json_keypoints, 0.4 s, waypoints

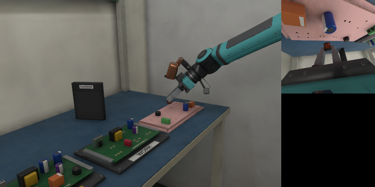R 691 -197 67, 69 18 -70, -25 97 0, 21. Camera 420 795 391, 36 -89 -28, -93 -37 -4
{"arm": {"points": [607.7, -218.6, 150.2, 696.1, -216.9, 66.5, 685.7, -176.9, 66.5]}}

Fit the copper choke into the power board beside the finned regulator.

{"arm": {"points": [634.0, -71.0, 182.1, 721.9, -66.4, 98.7, 713.0, -32.5, 98.6]}}
